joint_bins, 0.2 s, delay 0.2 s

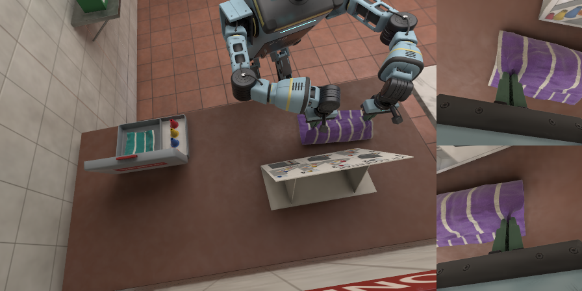R joints 124 22 -89 79 -84 93 -108, 568 -102 897, -8 3 -100, -26 -97 0, 2. L joints 124 14 -91 58 95 -95 28, 629 114 895, -7 2 -100, -28 -96 0, 3. Torso joints 348. Base. Camera 949 -574 1816, -44 5 -90, 34 93 -11

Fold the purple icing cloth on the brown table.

125 128 128 129 132 129 129 10 127 127 124 127 133 124 128 13 129 128 128 128
